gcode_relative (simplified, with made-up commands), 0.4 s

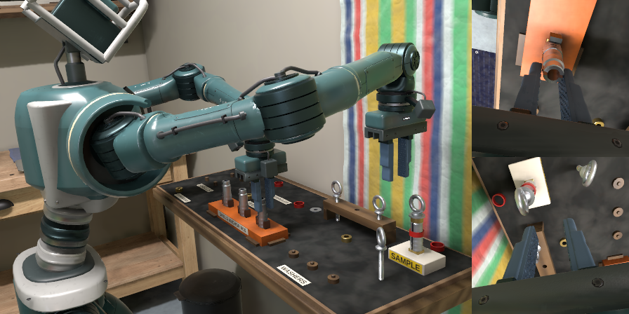R 509 -400 202, -1 0 -100, -100 1 1, 30. L 373 -134 93, 1 0 -100, 100 0 1, 21. Base. Camera -151 -1025 484, 44 86 -25, 88 -48 -8

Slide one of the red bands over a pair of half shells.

T2 G91 G1 X0.0 Y0.0 Z0.0 A0.0 B0.0 C0.0 S45.6
